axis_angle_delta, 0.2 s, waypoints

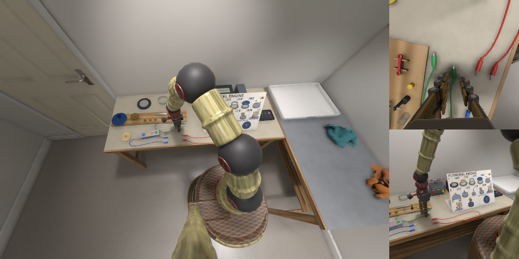R 514 274 33, 0 0 -100, -97 -25 0, 26. Base. Camera 41 190 926, 45 -4 -89, -8 -100 0

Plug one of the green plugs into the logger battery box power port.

position: 0.1 -0.2 -0.5; rotation: -0.10 -0.10 0.99 0.2
base: 0.0 0.0 0.0
